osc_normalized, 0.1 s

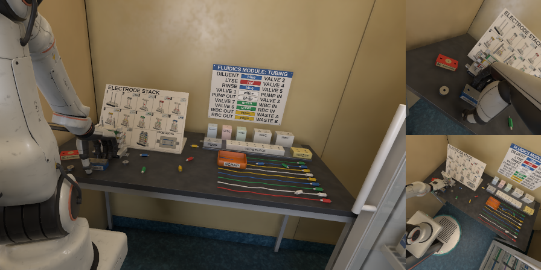R 479 144 25, 4 1 -100, 100 8 4, 75, tips 21 18 177, 30 115 178, 6 115 178, -17 116 173, -39 118 155. Base. Camera -233 -302 500, 92 4 -39, 8 -99 9

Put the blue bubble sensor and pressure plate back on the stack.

[0.000, 0.000, 0.000, 0.000, 0.000, 0.000, 0.08, 0.003, 0.063, -0.002, 0.000, -0.056, 0.000, 0.000, -0.055, 0.000, 0.000, 0.000, 0.000, 0.000, 0.000, 0.000, 0.000, 0.000, 0.000]
